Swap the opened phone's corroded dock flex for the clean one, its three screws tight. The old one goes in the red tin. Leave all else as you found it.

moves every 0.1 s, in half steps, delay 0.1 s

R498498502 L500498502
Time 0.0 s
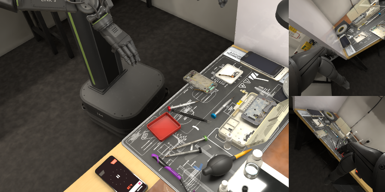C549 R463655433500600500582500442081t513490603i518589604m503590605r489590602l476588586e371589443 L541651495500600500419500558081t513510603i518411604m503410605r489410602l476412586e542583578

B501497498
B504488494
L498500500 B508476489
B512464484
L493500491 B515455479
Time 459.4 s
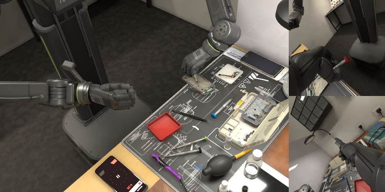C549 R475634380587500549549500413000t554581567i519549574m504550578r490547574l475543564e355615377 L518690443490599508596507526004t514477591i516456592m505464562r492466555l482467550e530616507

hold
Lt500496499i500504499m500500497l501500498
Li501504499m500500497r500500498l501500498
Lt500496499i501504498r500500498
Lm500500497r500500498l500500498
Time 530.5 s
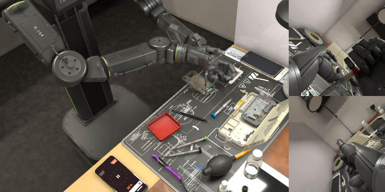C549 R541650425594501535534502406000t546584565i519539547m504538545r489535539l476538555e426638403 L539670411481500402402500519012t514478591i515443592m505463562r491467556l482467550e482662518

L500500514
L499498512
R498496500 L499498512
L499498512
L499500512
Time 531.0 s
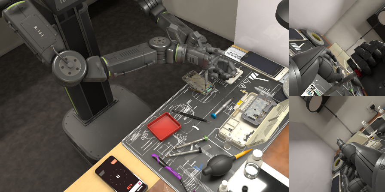C549 R541650425594501535535502406000t546584565i519539547m504538545r489535539l476538555e426638403 L539670413481500402402500519012t514478591i515443592m505463562r491467556l482467550e481662520

L503500510
L506498503
L507498489e513496488
L503496477
L499498470
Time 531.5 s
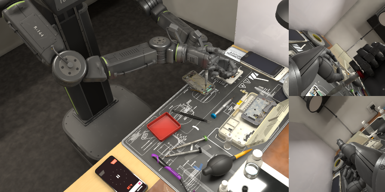C549 R541650425594501535535502406000t546584565i519539547m504538545r489535539l476538555e426638403 L540670414481500402402500519012t514478591i515443592m505463562r491467556l482467550e482661521

L497496470
L496498478
hold
hold
hold
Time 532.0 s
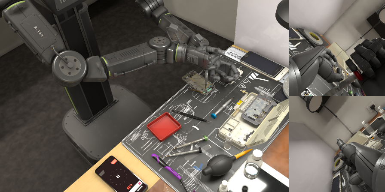C549 R541650424594501535535502406000t546584565i519539547m504538545r489535539l476538555e426638403 L540670409481500402402500519012t514478591i515443592m505463562r491467556l482467550e483661517

hold
hold
hold
R498500500
hold
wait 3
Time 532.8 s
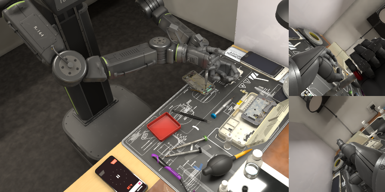C549 R541650424594501535535502406000t546584565i519539547m504538545r489535539l476538555e426638403 L540670409481500402402500519012t514478591i515443592m505463562r491467556l482467550e483661517

hold
hold
hold
hold
hold
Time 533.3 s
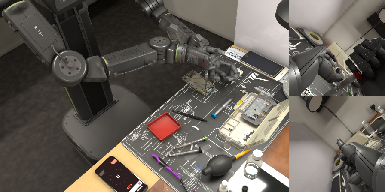C549 R541650424594501535535502406000t546584565i519539547m504538545r489535539l476538555e426638403 L540670409481500402402500519012t514478591i515443592m505463562r491467556l482467550e483661517

hold
hold
hold
hold
hold
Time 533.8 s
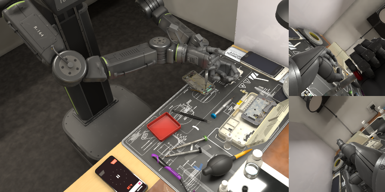C549 R541650424594501535535502406000t546584565i519539547m504538545r489535539l476538555e426638403 L540670409481500402402500519012t514478591i515443592m505463562r491467556l482467550e483661517

hold
hold
hold
hold
hold
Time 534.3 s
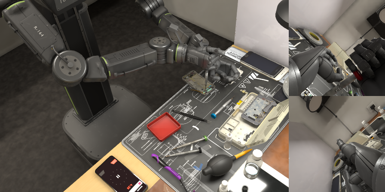C549 R541650424594501535535502406000t546584565i519539547m504538545r489535539l476538555e426638403 L540670409481500402402500519012t514478591i515443592m505463562r491467556l482467550e483661517

hold
hold
hold
hold
hold
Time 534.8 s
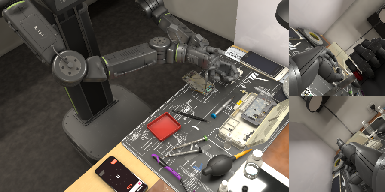C549 R541650424594501535535502406000t546584565i519539547m504538545r489535539l476538555e426638403 L540670409481500402402500519012t514478591i515443592m505463562r491467556l482467550e483661517

hold
hold
hold
hold
hold
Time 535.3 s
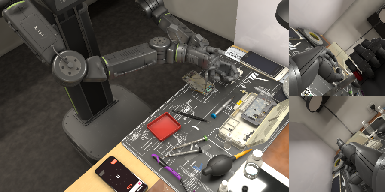C549 R541650424594501535535502406000t546584565i519539547m504538545r489535539l476538555e426638403 L540670409481500402402500519012t514478591i515443592m505463562r491467556l482467550e483661517

hold
hold
hold
hold
hold
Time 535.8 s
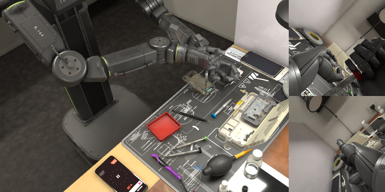C549 R541650424594501535535502406000t546584565i519539547m504538545r489535539l476538555e426638403 L540670409481500402402500519012t514478591i515443592m505463562r491467556l482467550e483661517

hold
hold
hold
hold
hold
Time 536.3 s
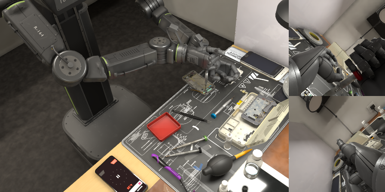C549 R541650424594501535535502406000t546584565i519539547m504538545r489535539l476538555e426638403 L540670409481500402402500519012t514478591i515443592m505463562r491467556l482467550e483661517

hold
hold
hold
L490498501
L486498504
L487498506
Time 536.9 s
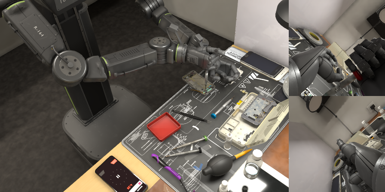C549 R541650424594501535535502406000t546584565i519539547m504538545r489535539l476538555e426638403 L540670409481500402402500519012t514478591i515443592m505463562r491467556l482467550e483661517

L493498509
L497498512
L500498514
L500498514
L499498512
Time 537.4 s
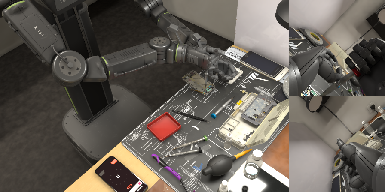C549 R541650424594501535534502406000t546584565i519539547m504538545r489535539l476538555e426638403 L539670411481500402402500519012t514478591i515443592m505463562r491467556l482467550e482661519

L497500512
L497500512
L500500514
L499498512
L503498508
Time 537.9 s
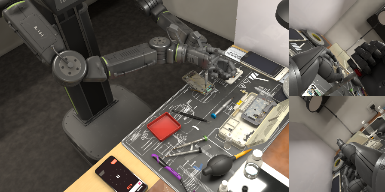C549 R541650424594501534534502406000t546584565i519539547m504538545r489535539l476538555e426638403 L539670414481500402402500519012t514478591i515443592m505463562r491467556l482467550e482661521

L506498501
L507498489
L503498477
L499496470
L497496470
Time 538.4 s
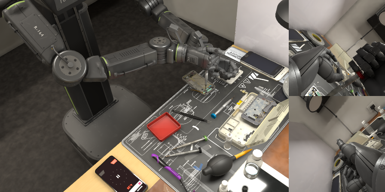C549 R541650425594501535535502406000t546584565i519539547m504538545r489535539l476538555e426638403 L540670413481500402402500519012t514478591i515443592m505463562r491467556l482467550e483661520

L496498480
hold
L498498496
hold
hold
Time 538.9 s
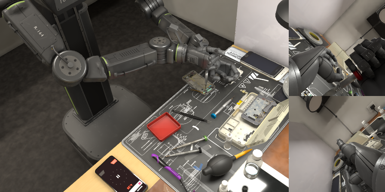C549 R541650424594501535535502406000t546584565i519539547m504538545r489535539l476538555e426638403 L540670409481500402402500519012t514478591i515443592m505463562r491467556l482467550e483661516

hold
hold
hold
hold
hold
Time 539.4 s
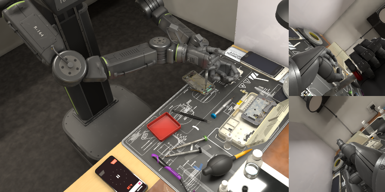C549 R541650424594501535535502406000t546584565i519539547m504538545r489535539l476538555e426638403 L540670409481500402402500519012t514478591i515443592m505463562r491467556l482467550e483661516

hold
hold
hold
hold
hold
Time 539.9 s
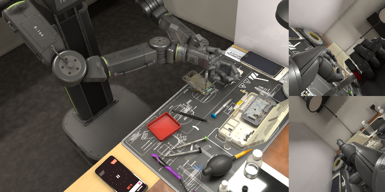C549 R541650424594501535535502406000t546584565i519539547m504538545r489535539l476538555e426638403 L540670409481500402402500519012t514478591i515443592m505463562r491467556l482467550e483661516

hold
hold
hold
hold
hold
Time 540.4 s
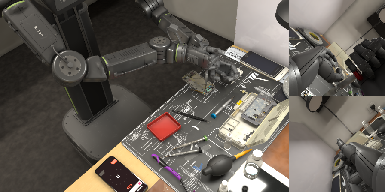C549 R541650424594501535535502406000t546584565i519539547m504538545r489535539l476538555e426638403 L540670409481500402402500519012t514478591i515443592m505463562r491467556l482467550e483661516

hold
hold
hold
Rl499500499
hold
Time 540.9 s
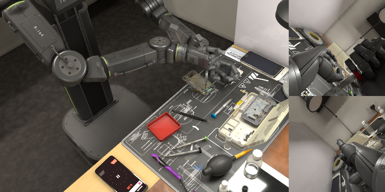C549 R541650424594501535535502406000t546584565i519539547m504538545r489535539l476538555e426638403 L540670409481500402402500519012t514478591i515443592m505463562r491467556l482467550e483661516

hold
Rl500500499
hold
hold
hold
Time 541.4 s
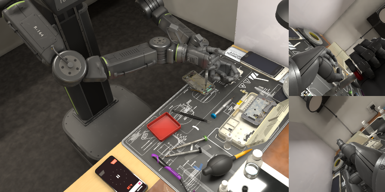C549 R541650424594501535535502406000t546584565i519539547m504538545r489535539l476538554e426638403 L540670409481500402402500519012t514478591i515443592m505463562r491467556l482467550e483661516

Rl500500499
hold
hold
Rl500500499
hold
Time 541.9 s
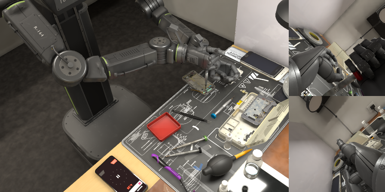C549 R541650424594501535535502406000t546584565i519539547m504538545r489535539l476537554e426638403 L540670409481500402402500519012t514478591i515443592m505463562r491467556l482467550e483661516

hold
Rl500500499
hold
hold
Rl500500499
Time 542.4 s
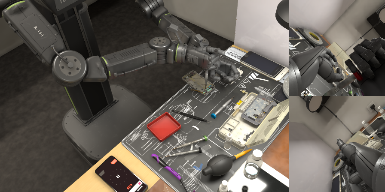C549 R541650424594501535535502406000t546584565i519539547m504538545r489535539l476537553e426638403 L540670409481500402402500519012t514478591i515443592m505463562r491467556l482467550e483661516

hold
hold
Rl500500499
hold
L492498503
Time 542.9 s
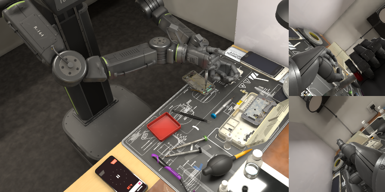C549 R541650424594501535535502406000t546584565i519539547m504538545r489535539l476537553e426638403 L540670409481500402402500519012t514478591i515443592m505463562r491467556l482467550e483661516

L487498506
R496498500 L487498508
L491498509
L495498511
L499500510
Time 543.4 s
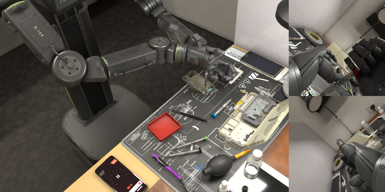C549 R541650424594501535535502406000t546584565i519539547m504538545r489535539l476537553e426638403 L539670410481500402402500519012t514478591i515443592m505463562r491467556l482467550e482661518

L499500510
L499498508
L499498508
L499498510
L499498510
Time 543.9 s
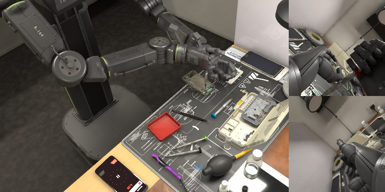C549 R541650424594501535535502406000t546584565i519539547m504538545r489535539l476537553e426638403 L539670412481500402402500519012t514478591i515443592m505463562r491467556l482467550e482661519

L499498510
L503498506
L506500501
L507498493
L504498483
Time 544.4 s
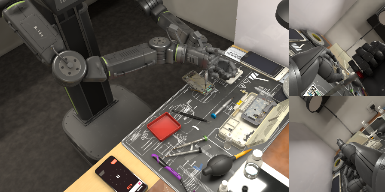C549 R541650424594501535535502406000t546584565i519539547m504538545r489535539l476537553e426638403 L540670413481500402402500519012t514478591i515443592m505463562r491467556l482467550e482661520

L499496478
L497498476
L496498482
hold
hold
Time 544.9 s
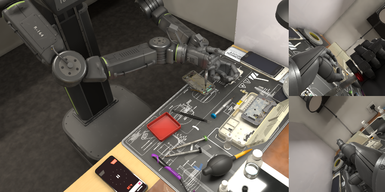C549 R541650424594501535535502406000t546584565i519539547m504538545r489535539l476537553e426638403 L540670409481500402402500519012t514478591i515443592m505463562r491467556l482467550e483661517

hold
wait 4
R500498502
hold
hold
hold
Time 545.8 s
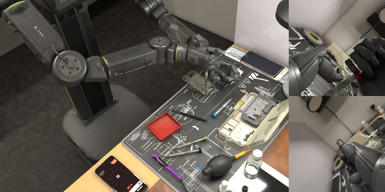C549 R541650425594501535535502406000t546584565i519539547m504538545r489535539l476537553e426638403 L540670409481500402402500519012t514478591i515443592m505463562r491467556l482467550e483661516

hold
hold
hold
R498500500
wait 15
R498500500
hold
hold
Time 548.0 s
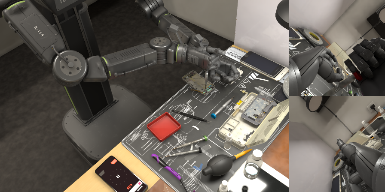C549 R542651425594501535535502406000t546584565i519539547m504538545r489535539l476537553e426638403 L540670409481500402402500519012t514478591i515443592m505463562r491467556l482467550e483661516

hold
R496498500
R496496500
hold
R498496500
R498496500
hold
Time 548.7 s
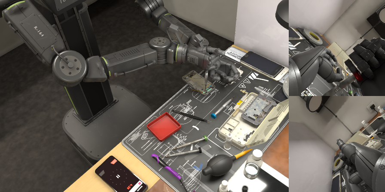C549 R541650425594501535535502406000t546584565i519539547m504538545r489535539l476537553e426638403 L540670409481500402402500519012t514478591i515443592m505463562r491467556l482467550e483661516

hold
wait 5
R498496500
hold
R498494498
R496490498
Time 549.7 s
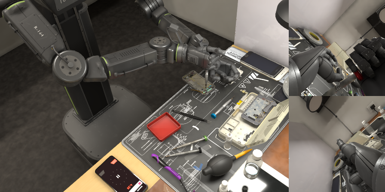C549 R542650425594501535535502406000t546584565i519539547m504538545r489535539l476537553e426638403 L540670409481500402402500519012t514478591i515443592m505463562r491467556l482467550e483661516

R496488500
hold
R498494500
R498496500
hold
hold
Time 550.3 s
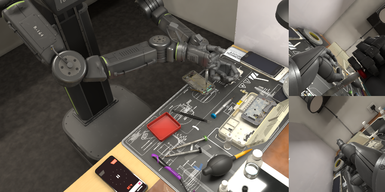C549 R541648424594501535535502406000t546584565i519539547m504538545r489535539l476537553e426637402 L540670409481500402402500519012t514478591i515443592m505463562r491467556l482467550e483661516

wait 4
R512498499498500502500 L510500499
R526498497496500504500 L522502496
R541498491496500504500 L537504490
R547500485 L547506485
R540504483498500502500 L542504483
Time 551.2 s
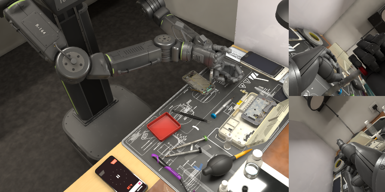C549 R546648424594503535535501406000t546584565i519539547m504538545r489535539l476537553e429636404 L545670408481500402402500519012t514478591i515443592m505463562r491467556l482467550e484661514

R530510484 L533500486
R517512490 L519498492
R507512495
R502508498 L502498498
hold
